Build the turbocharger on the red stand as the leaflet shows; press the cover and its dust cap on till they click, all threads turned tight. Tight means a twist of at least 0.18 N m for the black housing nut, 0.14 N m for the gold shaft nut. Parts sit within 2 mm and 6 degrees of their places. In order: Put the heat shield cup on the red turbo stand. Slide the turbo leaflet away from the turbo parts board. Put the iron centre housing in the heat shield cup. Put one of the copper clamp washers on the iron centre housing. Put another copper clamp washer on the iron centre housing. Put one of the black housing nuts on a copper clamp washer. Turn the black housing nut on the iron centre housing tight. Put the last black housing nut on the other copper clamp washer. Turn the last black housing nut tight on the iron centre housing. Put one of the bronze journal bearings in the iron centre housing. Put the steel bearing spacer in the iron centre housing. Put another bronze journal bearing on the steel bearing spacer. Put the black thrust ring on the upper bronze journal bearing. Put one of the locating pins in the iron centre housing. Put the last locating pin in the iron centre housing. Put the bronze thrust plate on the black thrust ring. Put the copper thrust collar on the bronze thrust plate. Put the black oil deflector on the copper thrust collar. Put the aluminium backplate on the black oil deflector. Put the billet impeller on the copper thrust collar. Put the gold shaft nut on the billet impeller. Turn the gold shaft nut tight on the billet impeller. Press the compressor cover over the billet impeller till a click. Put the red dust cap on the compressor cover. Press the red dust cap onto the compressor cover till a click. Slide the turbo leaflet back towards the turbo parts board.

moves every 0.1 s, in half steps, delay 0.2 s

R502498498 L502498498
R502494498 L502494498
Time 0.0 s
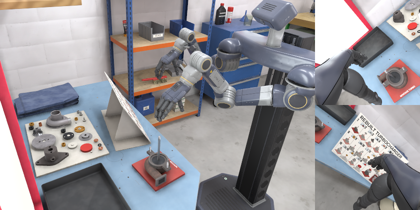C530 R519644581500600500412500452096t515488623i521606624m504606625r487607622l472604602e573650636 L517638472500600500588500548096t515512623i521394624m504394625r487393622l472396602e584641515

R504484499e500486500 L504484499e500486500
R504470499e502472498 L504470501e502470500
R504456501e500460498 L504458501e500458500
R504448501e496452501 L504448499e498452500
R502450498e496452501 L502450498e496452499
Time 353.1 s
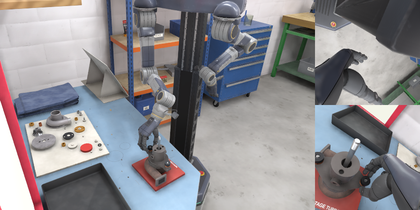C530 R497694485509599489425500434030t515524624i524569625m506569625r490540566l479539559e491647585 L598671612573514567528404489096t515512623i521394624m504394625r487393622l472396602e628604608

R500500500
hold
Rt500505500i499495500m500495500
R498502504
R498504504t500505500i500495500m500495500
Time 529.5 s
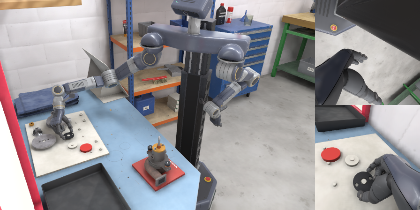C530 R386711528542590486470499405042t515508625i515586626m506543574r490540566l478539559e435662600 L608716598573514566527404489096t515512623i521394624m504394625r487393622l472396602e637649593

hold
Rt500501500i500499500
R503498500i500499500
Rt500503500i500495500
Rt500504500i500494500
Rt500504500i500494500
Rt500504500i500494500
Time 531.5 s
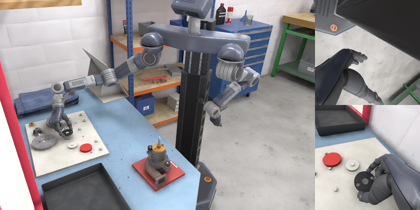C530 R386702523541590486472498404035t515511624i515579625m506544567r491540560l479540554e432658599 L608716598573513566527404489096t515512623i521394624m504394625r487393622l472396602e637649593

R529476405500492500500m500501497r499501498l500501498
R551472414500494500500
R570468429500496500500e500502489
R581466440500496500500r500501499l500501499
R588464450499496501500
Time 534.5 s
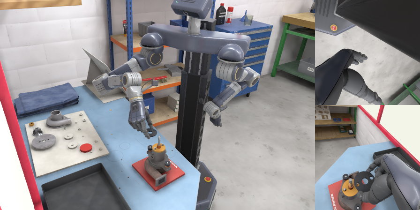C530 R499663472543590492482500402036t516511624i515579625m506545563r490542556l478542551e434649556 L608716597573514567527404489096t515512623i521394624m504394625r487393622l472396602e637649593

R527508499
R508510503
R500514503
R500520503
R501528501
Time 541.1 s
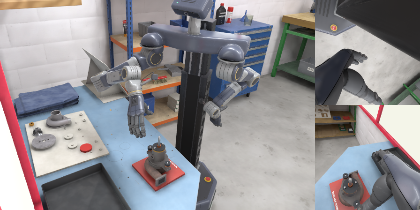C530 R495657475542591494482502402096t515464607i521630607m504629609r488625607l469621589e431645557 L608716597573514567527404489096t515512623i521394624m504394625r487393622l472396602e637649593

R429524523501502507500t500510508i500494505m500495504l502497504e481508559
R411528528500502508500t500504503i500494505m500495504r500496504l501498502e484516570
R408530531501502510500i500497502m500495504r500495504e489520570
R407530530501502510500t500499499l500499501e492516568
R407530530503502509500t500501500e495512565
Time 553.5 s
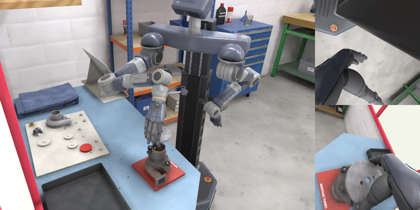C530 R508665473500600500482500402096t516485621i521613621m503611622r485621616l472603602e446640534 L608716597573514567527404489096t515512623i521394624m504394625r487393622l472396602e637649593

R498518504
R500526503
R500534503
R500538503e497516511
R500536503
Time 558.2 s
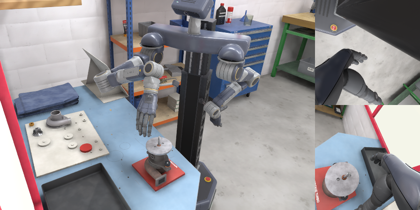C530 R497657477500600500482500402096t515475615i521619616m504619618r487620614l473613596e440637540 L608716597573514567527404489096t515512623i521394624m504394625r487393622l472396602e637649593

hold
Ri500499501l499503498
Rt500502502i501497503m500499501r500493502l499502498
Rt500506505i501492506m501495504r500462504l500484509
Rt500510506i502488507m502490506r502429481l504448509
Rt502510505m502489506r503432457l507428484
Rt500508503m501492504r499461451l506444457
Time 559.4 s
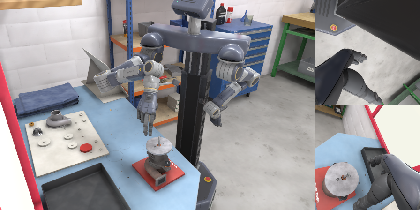C530 R497657477500600500482500402096t515488623i523606624m506607625r490540569l479539562e440636539 L608716597573514567527404489096t515512623i521394624m504394625r487393622l472396602e637649593

hold
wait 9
R463498502500502500500t500511501i500490501m500494500e479500525
R425498505t500518501i500484501m500488500e463504551
R404498505500504500500t500516501i500485501m500488500e458508564
R396498507t500514500i500487500m500488500e462512568
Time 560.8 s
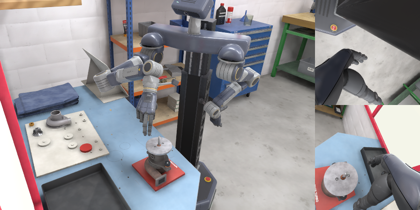C530 R492657476500600500481500402093t515494624i523600625m506603625r490540566l478539560e435637545 L608716597573514567528404489096t515512623i521394624m504394625r487393622l472396602e637649593

R394498507500504500500t500507500i500494500m500488500e467516570
R395498505t500506500i500495500m500488500e474512563
R395498505499504501500i500496500m500495500e478508559
R394498507499506501500t500501500i500499500m501500500e483506555
R395498511500508500500t500508500i500496500m500498500r500500499l501500499e487504548
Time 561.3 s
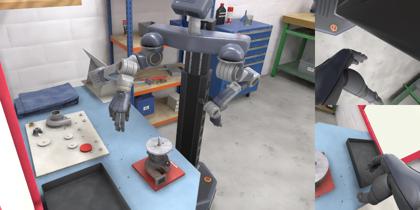C530 R463656478501600500478500402058t515511624i523584625m506584625r490540566l478539560e427640563 L608716597573514567527404489096t515512623i521394624m504394625r487393622l472396602e637649593

R396498518500510500500t500501500i500499500e490504545
R399498526499518501500t500506500i500496500m500496500e492502544
R400498531499526501500t500497500i501500500m500499500e492500544
R401498535500530503500e493500542
R403498539500530503500i500501500e496500537
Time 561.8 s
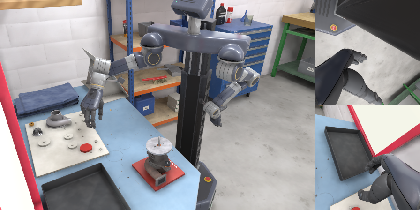C530 R433656482501600499466500406049t515516624i523580625m506581625r490540566l479539559e424641576 L608716597573513567527404489096t515512623i521394624m504394625r487393622l472396602e637649593

R403498539499528501500r500500501e496496537
R401498538499528501500t500499500
R401498538500530503500
R404498538500530503500
R405504539500530503500e498494521
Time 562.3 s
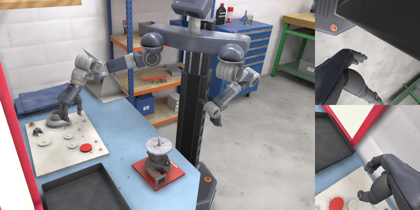C530 R405656493499600499441499419053t515513624i524581625m506581625r491540566l479539559e423640585 L608716598573513567527404489096t515512623i521394624m504394625r487393622l472396602e637649593

R407514544499528501500e499496523
R414528548500520500500e503508524
R422542551500512500500e506518527
R429552553500506503500e510526531
R436560555500504503500e512528530
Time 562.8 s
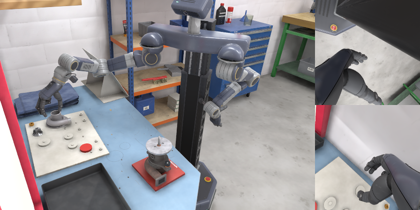C530 R379661505499600499424499435053t515513624i524581625m506581625r491540566l479539559e424641591 L608716598573513567527404489096t515512623i521394624m504394625r487393622l472396602e637649593

R439564555e513528526
R440566553499504501500e514526520
R440566553
R440566553500504500500
R440564553500504500500
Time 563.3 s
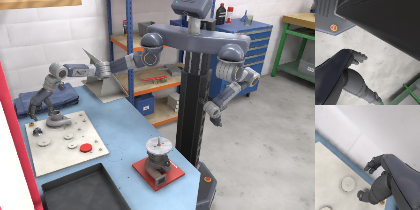C530 R360679520498600499421498439053t515513624i524581625m506581625r491540566l479539559e427649598 L608716598573513566527404489096t515512623i521394624m504394625r487393622l472396602e637649593

R442562552500504503500
R452554545500504503500
R464540534
R480520519
R494504505
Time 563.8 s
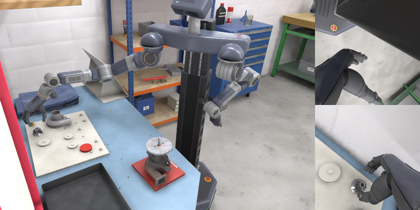C530 R345696533498600499419498441053t515513624i524581625m506581625r491540566l479539559e428651596 L608716598573513567527404489096t515512623i521394624m504394625r487393622l472396602e637649593

hold
hold
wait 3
R504496499
hold
hold
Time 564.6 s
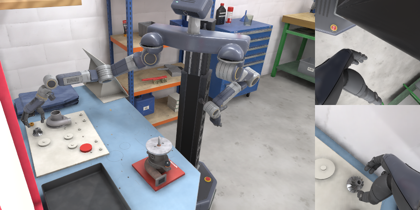C530 R343698535498600499419497441053t515513624i524581625m506581625r491540566l479539559e428651596 L608716598573513567527404489096t515512623i521394624m504394625r487393622l472396602e637649593

hold
R501516499500502500500t500501500i500499500m500499500
R501534499
R501536499
R501530499e497502494
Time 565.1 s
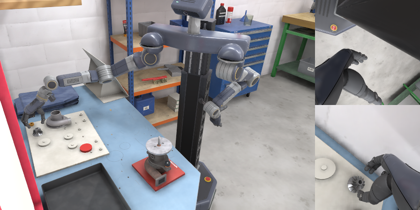C530 R343702534498600499419498442052t515513624i524580625m506581625r491540566l479539559e429653595 L608716598573514567527404489096t515512623i521394624m504394625r487393622l472396602e637649593

R501524499e499500496
R501516499500500500500
R503512500
hold
R503500500
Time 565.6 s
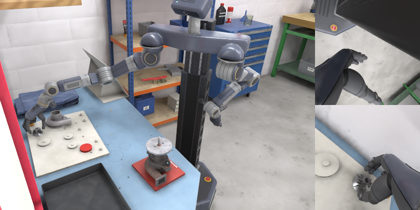C530 R343708534498600499419498442052t515513624i524580625m506580625r491540566l479539559e429654593 L608716598573513567527404489096t515512623i521394624m504394625r487393622l472396602e637649593

hold
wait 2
Rt500505500i500495500m500495500
hold
Ri500495500m500495500
Rt500504500i500495500m500495500
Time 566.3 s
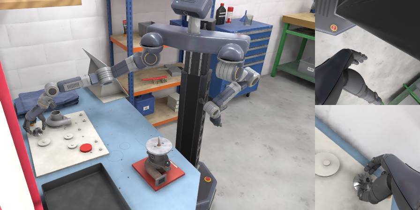C530 R343709534498600499419498442045t515517624i524577625m506577625r491540566l479539559e429654593 L608716598573513567527404489096t515512623i521394624m504394625r487393622l472396602e637649593

Ri500495500m500495500
Rt500504500i500495500m500495500
Rt500504500i500495500m500495500
Rt500499500i500495500m500499500
Rt500505499i500498499m500498499r500500499
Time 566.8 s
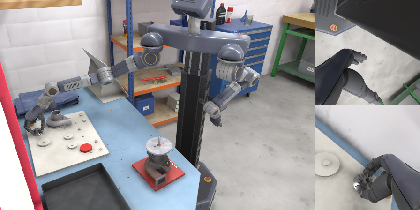C530 R343709534498600499419498442035t515520624i524570626m506571626r491540566l479539559e429654593 L608716598573513567527404489096t515512623i521394624m504394625r487393622l472396602e637649593

Rt501513498i499496499m500495498r500500497l500500498
Rt501517497i499495499m500494498
Rt501512498i499495499m500495499r500500497l500500497
R501490501t500512497i499493498m500493498r499500497
R501478501l501500498
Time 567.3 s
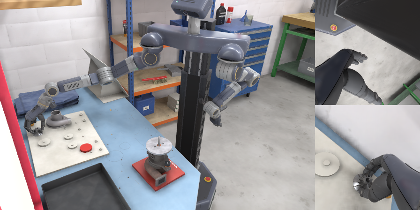C530 R343709534498600499419498442033t516522624i524570626m506570625r491540563l479539557e429654593 L608716598573513567527404489096t515512623i521394624m504394625r487393622l472396602e637649593

R506456495r500500497l501501498
R516430488500498500500
R530420477500494500500t501513498r500501497l500500498
R549426462500490500500t501515497l500500498
R561432448500488500500t501517497i499493499m500492498r500501497l500500498e495488510
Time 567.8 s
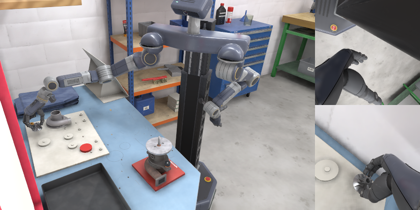C530 R346695531498600499420498440033t515521624i523569625m506569625r490540560l479540554e428651596 L608716598573513566527404489096t515512623i521394624m504394625r487393622l472396602e637649593

R564434445501488499500t501518496i499492498m500492497l500501498e493484504
R565434447500486497500e490482495
R565434447499486499500t501517496m500491497r499501499l500501499e492482491
R564434445500488500500l500501499e491478487
R564432445500488500500
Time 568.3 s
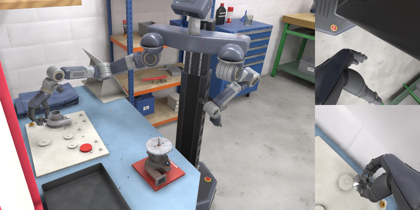C530 R363677516498600499428498431033t515522624i524569625m506570625r490541557l479541551e426647596 L608716598573513566527404489096t515512623i521394624m504394625r487393622l472396602e637649593

R567436448500486500500r500501499
R570440448500486500500
R577450447499486499500
R584460452499486499500e492480477
R591474456501488499500
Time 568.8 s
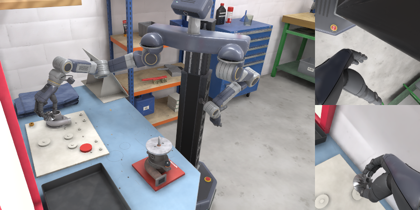C530 R382661502498600498437498422033t515522624i524569625m506570625r490543556l478542551e424642590 L608716598573513567527404489096t515512623i521394624m504394625r487393622l472396602e637649593

R596486459500488500500
R599494462500486500500
R600496464500486500500e501500475
R600498464500488500500e501498472
R599498462500488500500e503500465
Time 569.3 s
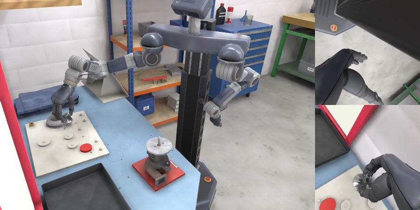C530 R408658490498600498447498415033t515522624i524569625m506570625r490543556l478542551e423641584 L608716598573513566527404489096t515512623i521394624m504394625r487393622l472396602e637649593

R597498463500488497500e504500458
R599498465501486499500e506500456
R600498466500486500500e507496452
R601498471500488500500e509496454
R603498478500488500500e511496451
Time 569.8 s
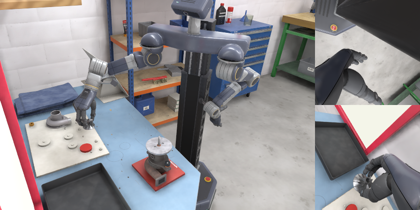C530 R435658480499600499458498409033t515522624i524569625m506570625r490543556l478542551e425640572 L608716597573513567527404489096t515512623i521394624m504394625r487393622l472396602e637649593

R604498482499486499500e513496452
R605498489499486499500e516496452
R605498495500488500500e519494450
R605498498500488500500e521492447
R605498498500486500500e524490444
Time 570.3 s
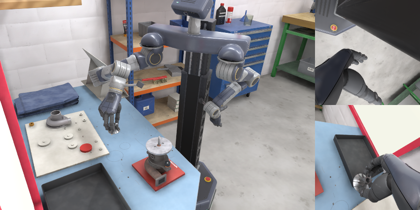C530 R464657475499600498469498405033t515522624i524569625m506570625r490543556l478542551e429639558 L608716597573513566527404489096t515512623i521394624m504394625r487393622l472396602e637649593

R605498498500486500500
R605498498500488500500
R593498497500490500500
R578498498499490499500e533490456
R552498500
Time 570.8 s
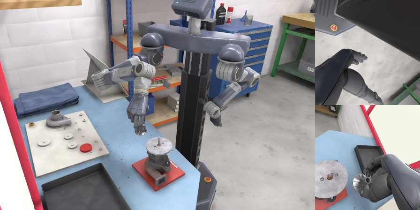C530 R492657474499600498481498402033t515522624i524569625m506570625r490543556l478542551e438637542 L608716597573514567527404489096t515512623i521394624m504394625r487393622l472396602e637649593

hold
R503500503
hold
R501498501500498500500
hold
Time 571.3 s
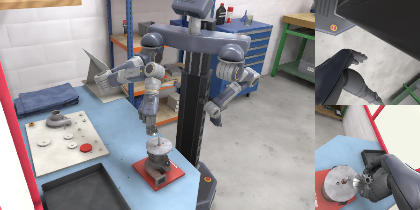C530 R499658474500600498483498401033t515522624i524569625m507570625r490543556l478542551e440636538 L608716597573513567527404489096t515512623i521394624m504394625r487393622l472396602e637649593

hold
R517502498501500501500
R536506494
R540506493501502504500
R533506494
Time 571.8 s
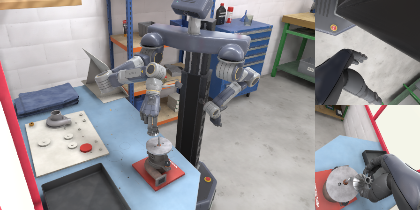C530 R503658473499600499484498401033t515522624i524569625m507570625r490543556l478542551e443636535 L608716597573513567527404489096t515512623i521394624m504394625r487393622l472396602e637649593

R519508496
R504508502
R500508503
R500508503
R500506503
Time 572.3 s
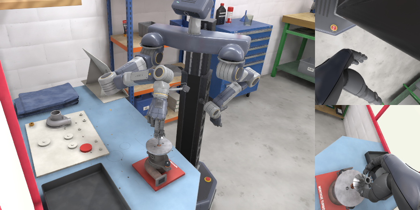C530 R507661471498600499483499401033t515522624i524569625m507570625r490543556l478542551e447636532 L608716597573514567527404489096t515512623i521394624m504394625r487393622l472396602e637649593

R501508504
R501522504e496508507
R500538503e495514510
R499542501
R500540503t502517496m499491497
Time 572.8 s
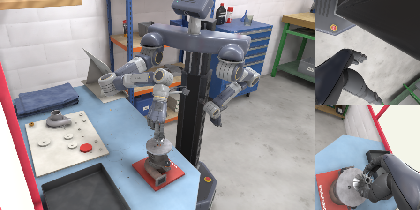C530 R507666472498600499483499401033t515522624i524569625m507570625r490543556l478542551e446639534 L608716597573513567527404489096t515512623i521394624m504394625r487393622l472396602e637649593

R501526501
R501512501
hold
hold
hold
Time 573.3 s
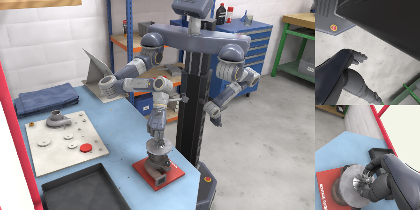C530 R507673472498600499483499401032t516522624i524569625m506569625r490543556l478542551e446642535 L608716597573513567527404489096t515512623i521394624m504394625r487393622l472396602e637649593

hold
hold
R498500504
hold
hold
hold
Rt499517496
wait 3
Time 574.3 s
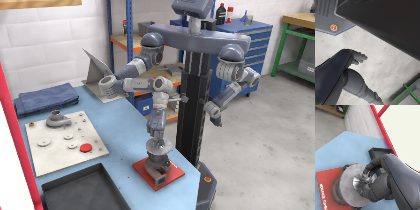C530 R507673472498600499483499401032t516522624i524569625m506569625r490543556l478542551e446643536 L608716597573514567527404489096t515512623i521394624m504394625r487393622l472396602e637649593

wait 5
Rt499514497i499493499m500493498
Rt500506499i500497499m500497499
Rt500499500i500501500m500501500
R499498501t500498500i500502500m500502500
Rt500497500i500503500m500503500
Rt500496500i500504500m500504500
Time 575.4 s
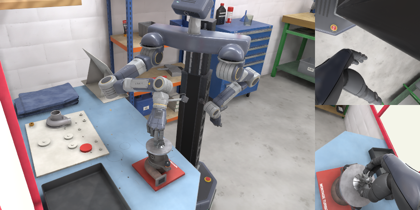C530 R507673472498600499483499401035t516521624i524571625m506571625r490543556l478542551e446643536 L608716597573514567527404489096t515512623i521394624m504394625r487393622l472396602e637649593

Rt500492500i500509500m500509500r500500503l500499503
Rt499494500r500499503
Rr500498507l501498506
Rm501502500r500499504l500499503
R500498503i500501500r500500504
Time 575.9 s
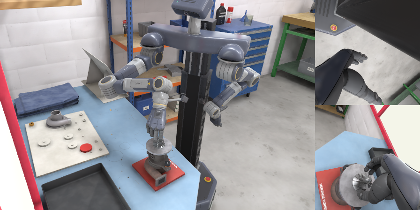C530 R507673472498600499483499401052t516513624i524580625m506580625r490542559l478541553e446642536 L608716597573514567527404489096t515512623i521394624m504394625r487393622l472396602e637649593

R493482504r500500502l500500502
R481464506r500500502
R456462514500504500500r500500502e472482520
R429470523500512500500r500500502l501500502e456486541
R413490533500522500500
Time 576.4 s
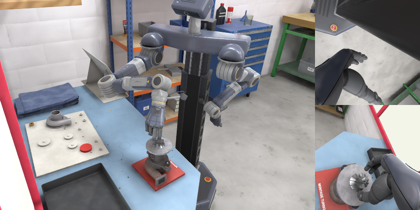C530 R504668473498600499483499402054t515512624i524581625m507581625r490541564l478540558e442640538 L608716597573514567527404489096t515512623i521394624m504394625r487393622l472396602e637649593

R410512541500530500500r500499501
R409524544500534500500
R409526544500532500500e469524573
R410524541500532500500e471518574
R408522540501532499500e476516571
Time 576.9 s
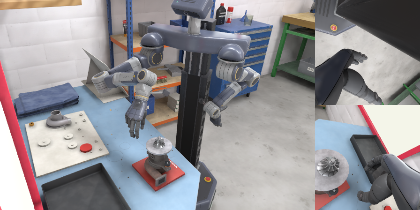C530 R479669482498600499459499409054t515512624i524581625m507581625r490540566l479540559e432645556 L608716597573513567527404489096t515512623i521394624m504394625r487393622l472396602e637649593

R407520538500530500500e482516572
R405520537500530500500e488514572
R405518537500528500500e491512572
R405516537501528501500e495510562
R404516535501528501500e498508557
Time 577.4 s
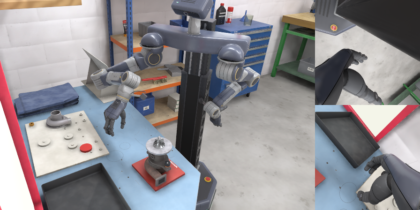C530 R453675493499600500434499425054t515512624i524581625m507581625r490540566l479540559e427649576 L608716598573513567527404489096t515512623i521394624m504394625r487393622l472396602e637649593

R404514532500526500500e500506555
R404514535500524500500e503504552
R404512535500524500500e503502547
R404512532500522500500e504502540
R404510532500520500500e503500535
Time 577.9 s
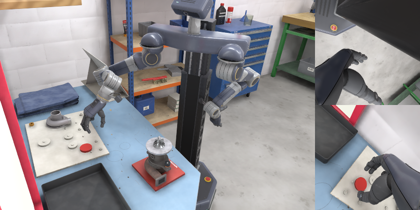C530 R425680503499600500417500444054t515512624i524581625m507581625r490540566l479540559e427651592 L608716598573513567527404489096t515512623i521394624m504394625r487393622l472396602e637649593

R404508535499520501500e503498530
R404508535500520503500e502496526
R404506535501518501500e501494518
R404506535500516500500e498492516
R407506538499514501500e498490516
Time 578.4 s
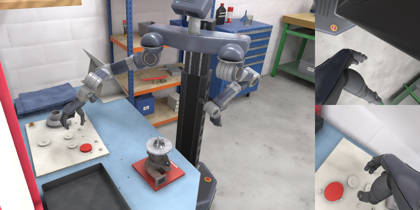C530 R398683512500600501408500461054t515512624i524581625m507581625r490540566l479540559e428650599 L608716598573513567527404489096t515512623i521394624m504394625r487393622l472396602e637649593

R407504541499514501500e498490513
R408502542500512500500e498490510
R409502547500510500500e497490506
R412504550500510503500e497490506
R413504554500508503500e496488504
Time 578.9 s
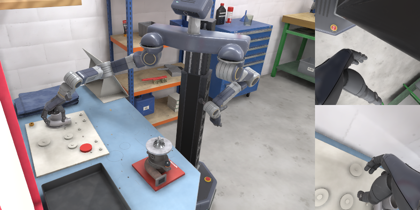C530 R371685523501600500404501473054t515512624i524581625m507581625r490540566l479540559e427647602 L608716598573513567527404489096t515512623i521394624m504394625r487393622l472396602e637649593

R416502557e496486504
R422502563499504501500e496488504
R426502570e497490506
R431504576e497488508
R441504580501498501500
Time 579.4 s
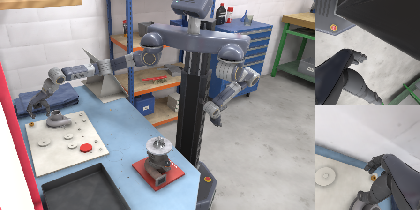C530 R347687539500600500402500479054t515512624i524581625m507581625r490540566l479540559e426643603 L608716598573513567527404489096t515512623i521394624m504394625r487393622l472396602e637649593

R448506582501496501500
R460504571
R471504554499498501500
R485502531
R497500511
